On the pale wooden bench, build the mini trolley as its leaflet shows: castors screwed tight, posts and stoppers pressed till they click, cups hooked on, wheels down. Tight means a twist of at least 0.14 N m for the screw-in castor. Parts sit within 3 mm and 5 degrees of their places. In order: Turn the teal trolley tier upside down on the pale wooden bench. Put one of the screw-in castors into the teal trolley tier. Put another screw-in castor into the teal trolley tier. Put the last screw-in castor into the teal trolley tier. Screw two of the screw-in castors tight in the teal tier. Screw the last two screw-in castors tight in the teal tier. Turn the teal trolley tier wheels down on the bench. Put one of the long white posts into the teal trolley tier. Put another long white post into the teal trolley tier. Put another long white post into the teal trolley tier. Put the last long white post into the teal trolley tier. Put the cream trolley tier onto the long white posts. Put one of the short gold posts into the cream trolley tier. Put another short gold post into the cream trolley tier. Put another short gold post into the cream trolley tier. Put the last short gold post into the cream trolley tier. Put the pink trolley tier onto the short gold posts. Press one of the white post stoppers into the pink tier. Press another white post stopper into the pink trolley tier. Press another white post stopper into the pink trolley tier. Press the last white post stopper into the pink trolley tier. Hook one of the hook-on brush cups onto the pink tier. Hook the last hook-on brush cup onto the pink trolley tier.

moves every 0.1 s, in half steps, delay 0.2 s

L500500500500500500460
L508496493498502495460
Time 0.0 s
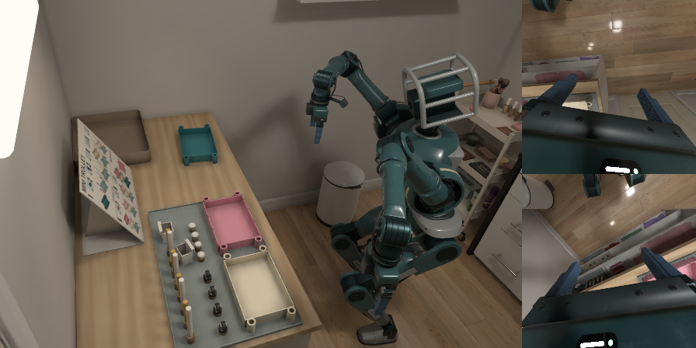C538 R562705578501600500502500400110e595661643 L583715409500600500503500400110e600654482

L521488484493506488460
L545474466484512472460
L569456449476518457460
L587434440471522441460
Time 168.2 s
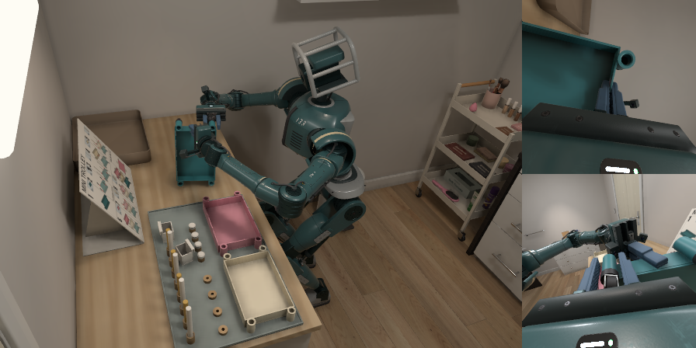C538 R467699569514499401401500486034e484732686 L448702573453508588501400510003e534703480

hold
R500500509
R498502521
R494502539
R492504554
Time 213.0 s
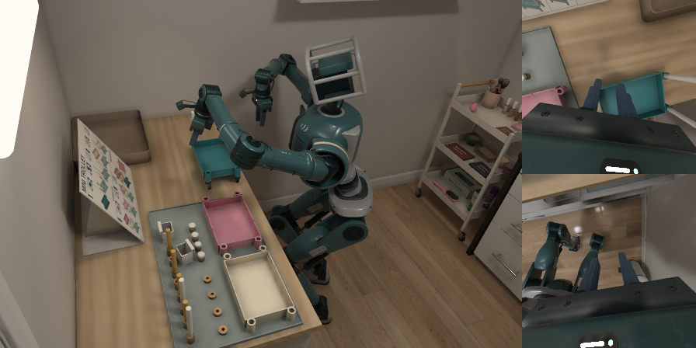C538 R513735642500600500461500592034e540693710 L448717566470595502505500600028e499676500

L485510457499470502500
L494502481499486502500
hold
L500500500
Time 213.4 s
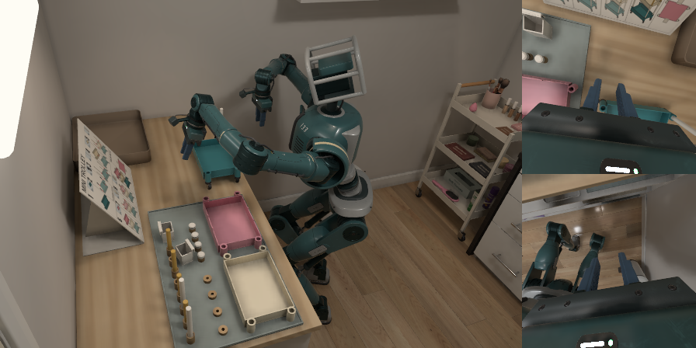C538 R513735642500600500461500592034e540693710 L443720551469595490468500595028e502676495

L500500500500500500500
hold
R500492500e502488501 L500492500e500492500
R500476500e502472501 L500478500e500476500
R500460500e502460501 L500460500e500462500
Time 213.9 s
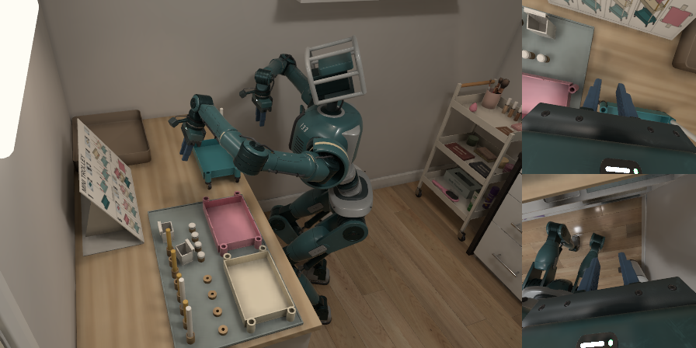C538 R513735642500600500461500592034e540693710 L443720550469594489466500594028e502676494

R500448500e500456500 L500448500e499456502
R500450500e500456500 L500450500e499456502
R500454500e500456500 L499454502e499456502
R500458500e500456500 L500456500e500456500
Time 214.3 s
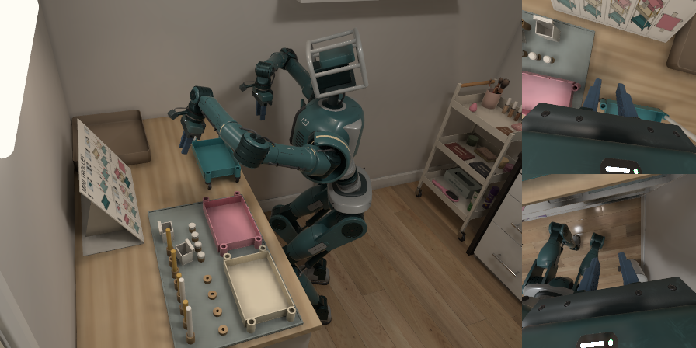C538 R513726642500600500461500592034e540686710 L443711550469594489466500594028e502669495

R500458500e500456500 L500458500e500456500
R500458500e500458500 L500458500e500456500
R500460500e502458501 L500460500e500458500
R500470500e502464501 L500470500e498462499
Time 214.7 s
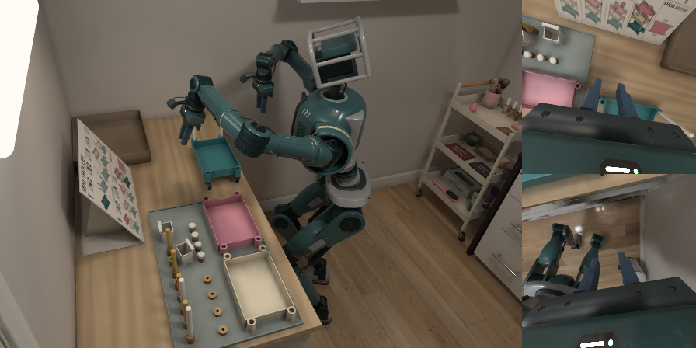C538 R513717642500600500461500592034e540677710 L443702550469595489466500594028e502660495

R500484500e501478503 L500486500e499478497
hold
hold
hold
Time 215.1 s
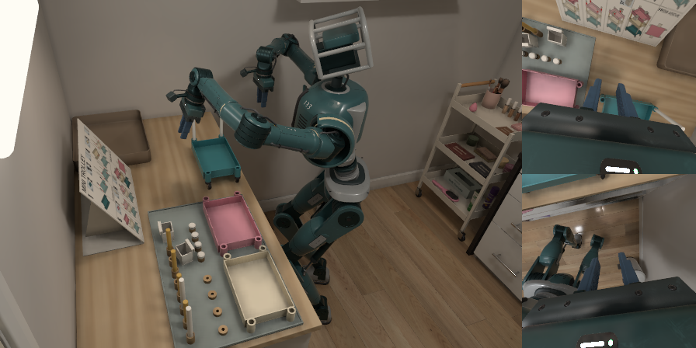C538 R514711642500600500461500592034e541670710 L443697550469594489466500594028e502653494

hold
hold
B499502509
B498505524
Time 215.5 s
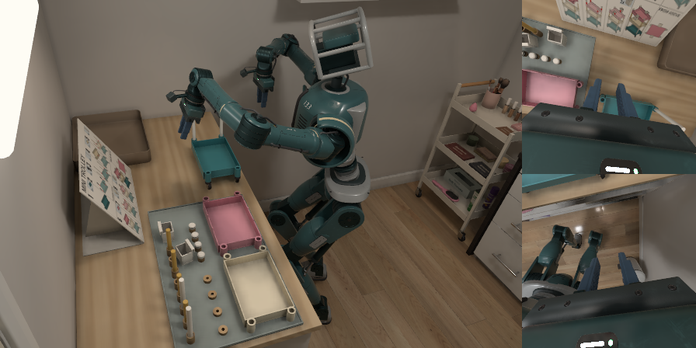C538 R514711642500600500461500592034e541670710 L443697550469594489466500594028e502653494

B497509543
B496512557
B495514565
B495514567
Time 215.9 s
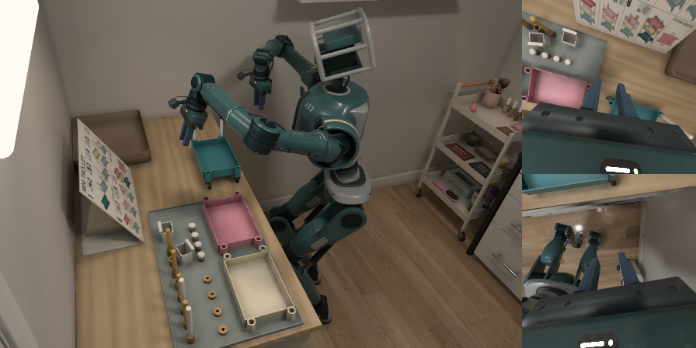C538 R510711634500600500454500589034e533670706 L447697536470594486458500591028e508653488

B495513562
B496510551
B497507535
B499503517
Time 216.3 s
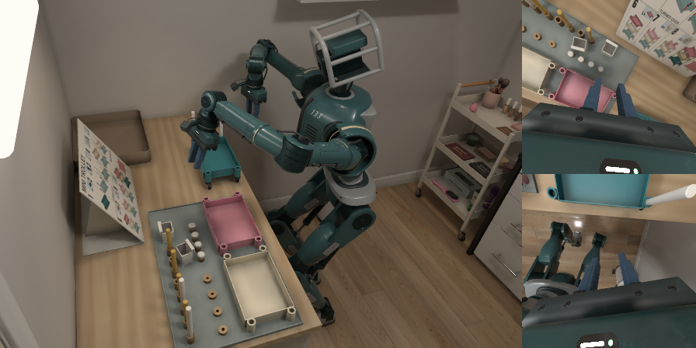C538 R503711613500600500438500579034e513670688 L460697506473595481442500582028e529653470

hold
hold
hold
hold
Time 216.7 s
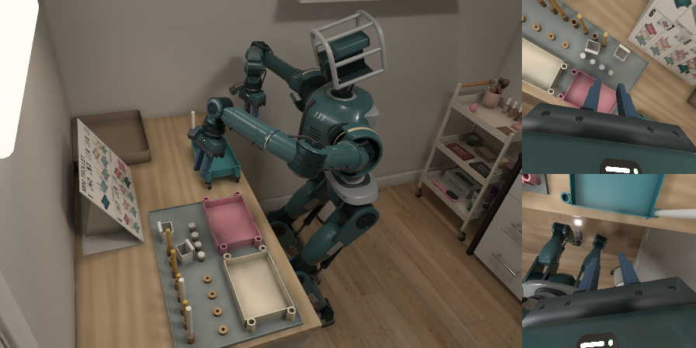C538 R502711609500600500435500576034e507670682 L464697499474595480438500579028e537653464

L500502487
L499506470
L497514443
L496518418
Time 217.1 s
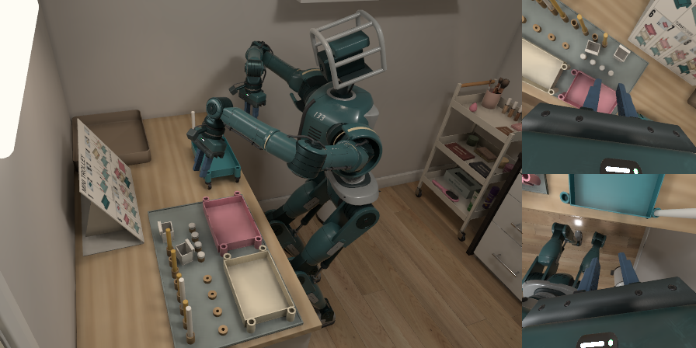C538 R502711609500600500435500576034e507670682 L464697498474594480438500579028e537653464

L495522395
L495524382
L495526378
L496526376
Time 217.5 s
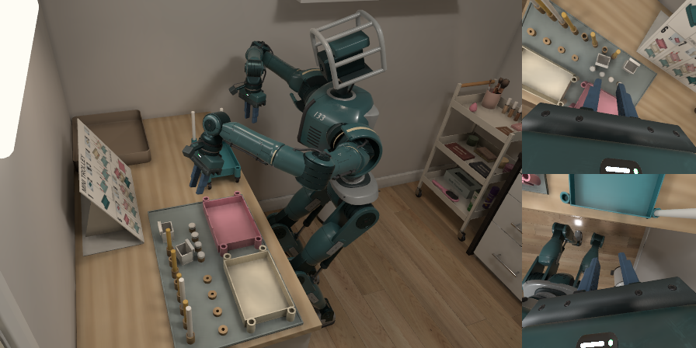C538 R502711609500600500435500576034e507670682 L463701480474595480439500579028e543657458

L495526378e527520477
L495524378e521516484
L495524378
L496526380
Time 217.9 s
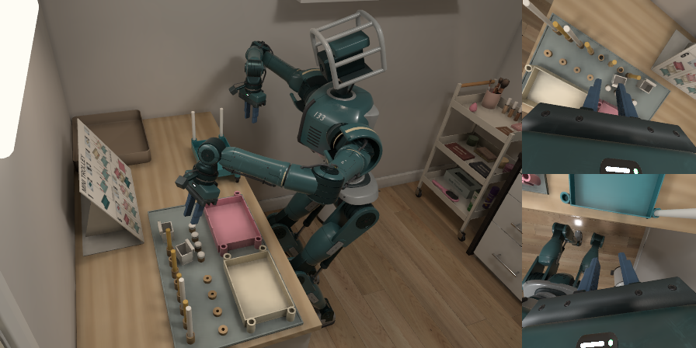C538 R502711609500600500435500576034e507670682 L462707454475595481439500579028e549663452

L495530386497500501500
L494534397
L496534422
L497534447
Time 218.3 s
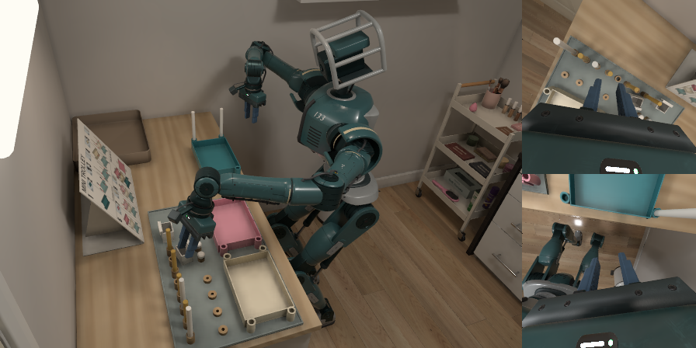C538 R502711609500600500435500576034e507670682 L461713430475595480439500579028e550667450

L497528474
L497522492
L499510502
hold
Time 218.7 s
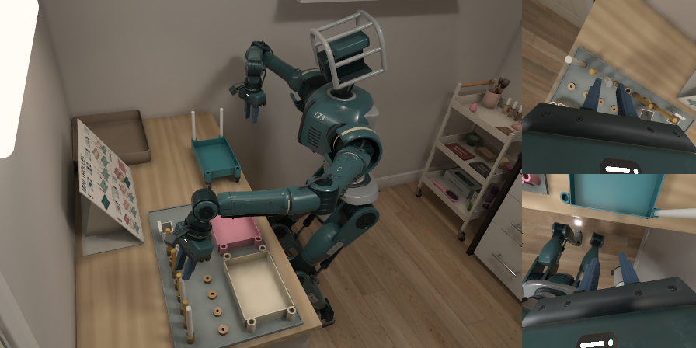C538 R502711609500600500435500576034e507670682 L461719420474595480439500579028e548671450

L500500500
hold
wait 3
L497508501500500500497
L497520501
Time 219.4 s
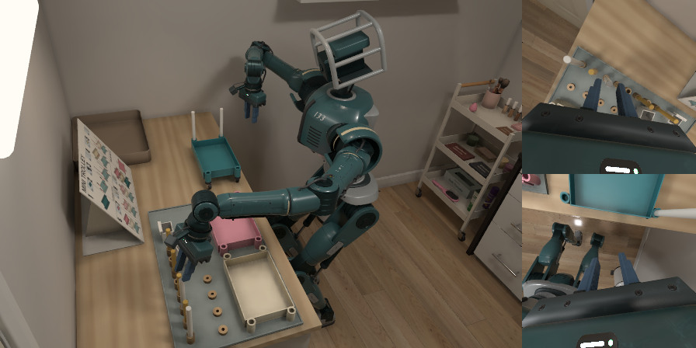C538 R502711609500600500435500576034e507670682 L461720420474595480439500579028e548672450

L497534501
L498544499
L498544499501500498500
L500536500
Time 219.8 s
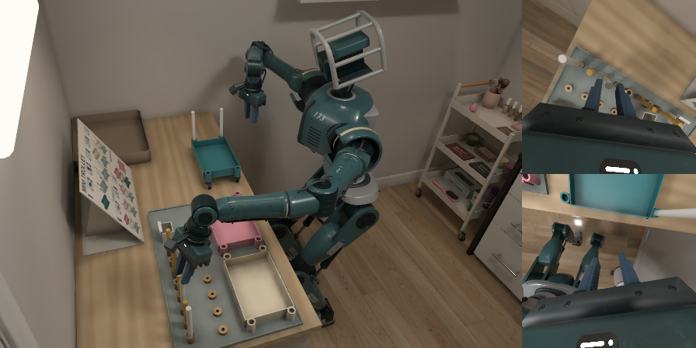C538 R502711609500600500435500576034e507670682 L460725421474595480439500579025e547673450

L499524502
L500514500
hold
hold
